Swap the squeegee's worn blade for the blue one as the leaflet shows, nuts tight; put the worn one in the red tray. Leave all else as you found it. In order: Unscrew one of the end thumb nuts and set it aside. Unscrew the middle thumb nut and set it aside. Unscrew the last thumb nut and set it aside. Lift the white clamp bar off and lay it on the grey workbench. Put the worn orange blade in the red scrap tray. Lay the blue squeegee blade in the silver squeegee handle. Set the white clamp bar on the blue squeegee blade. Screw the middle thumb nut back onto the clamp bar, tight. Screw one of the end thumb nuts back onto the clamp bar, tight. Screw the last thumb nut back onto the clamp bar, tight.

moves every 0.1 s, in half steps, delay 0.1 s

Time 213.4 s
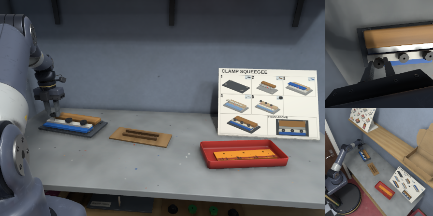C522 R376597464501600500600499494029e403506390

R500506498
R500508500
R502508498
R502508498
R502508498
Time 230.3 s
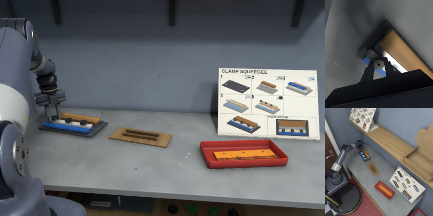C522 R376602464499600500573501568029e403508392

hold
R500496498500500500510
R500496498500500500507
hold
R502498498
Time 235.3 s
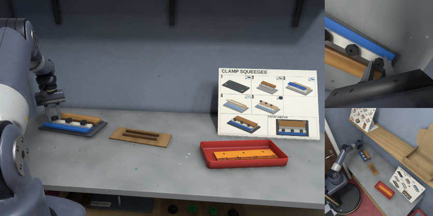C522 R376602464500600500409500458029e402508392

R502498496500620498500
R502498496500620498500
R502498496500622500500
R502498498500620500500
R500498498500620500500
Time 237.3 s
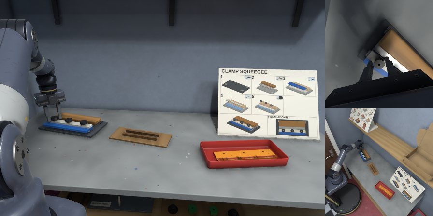C522 R375602464500600499574500567036e402509392

R502498498500440502500
R504498498500404500500
R502498498500390500500
R500498498500388500500
R502498498500386500500
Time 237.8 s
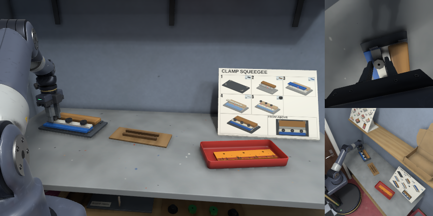C522 R376602464500600499512501599036e402509392

R502498498500388500500
R502498498500386502500
R502498498500388502500
R502496498500386500500
R502496498500388500500
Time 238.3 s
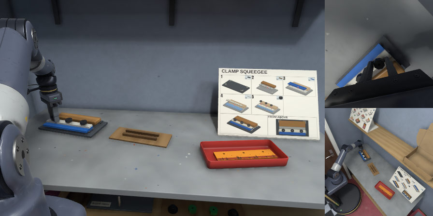C522 R376602464500600500419500559036e402508392

R500498498500390500500
R502498500500386500500
R502498500500386500500
R502498498500388500500
R502498498500386500500
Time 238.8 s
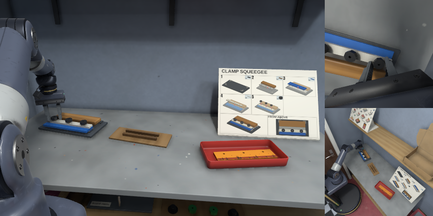C522 R376602464500600500408500460036e402508391

R500496498500386500500
R502498498500388500500
R502498498500400500500
R502498498500430500500
R500498498500460500485
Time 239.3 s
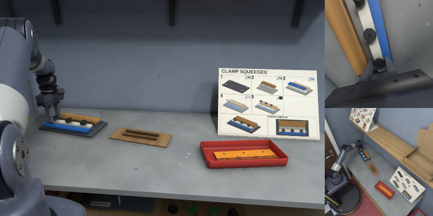C522 R376602464500600501483500402036e402508391

R500498498500484500500
R502498498500496500500
hold
R502498498500518500500
R502498498500562500500
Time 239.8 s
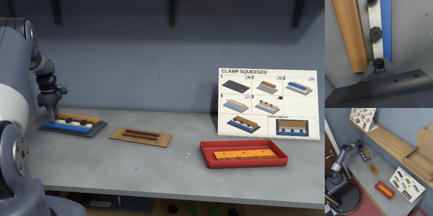C522 R376602464500600500493500400029e402508391

R502498498500598500500
R502498498500612500500
R502498498500614500500
R502498498500614500500
R502498498500614500500
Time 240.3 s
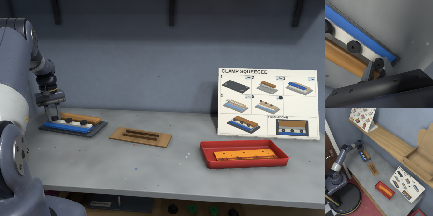C522 R376602464500600500417500445029e402508391

R502498498500614500500
R502498498500612498500
R502498498500614498500
R502498498500612498500
R502498498500614498500
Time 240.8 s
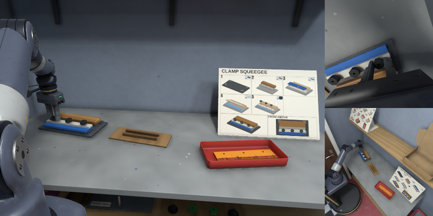C522 R376602464500600500411500546029e402509392

R502498498500614498500
R502498498500616498500
R502498496500606498500
R502498496500592500500
R502498496500576500500
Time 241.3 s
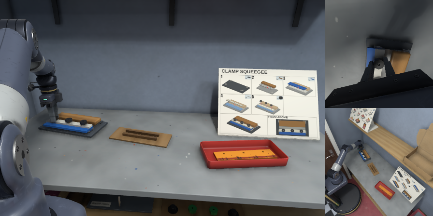C522 R376602464500600499493501600029e402509392

R502498498500564500500
R502498498500552500500
R502498498500540500500
R502498498500528500500
R502498498500522500500
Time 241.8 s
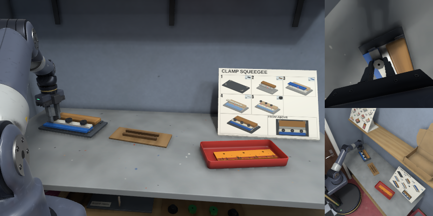C522 R376602464500600499541501591029e402509392

R502498498500516500500
hold
hold
R502498498500502500510
R502498498500502500509
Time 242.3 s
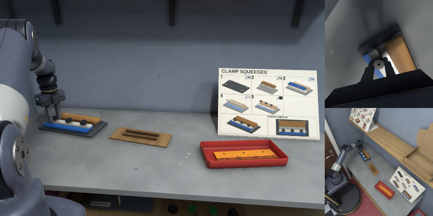C522 R376602464499600499549501587030e403509392

hold
hold
R500496496
R500482496
R502464498502500498522
R513446487
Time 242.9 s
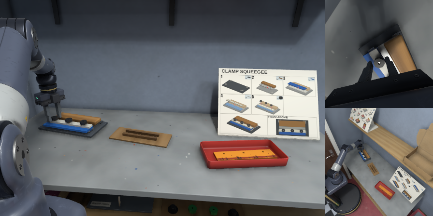C522 R376600464500600499550501587038e403508391

R524436467
R536428452
R543430440
R545434438
R541438442
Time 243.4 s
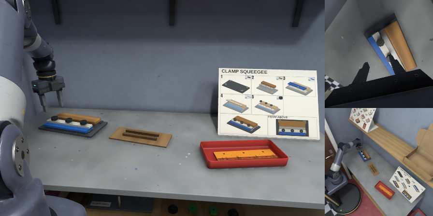C522 R384583453500600501550499587060e407490382

R532450455
R523466469
R513482483
hold
R502498498
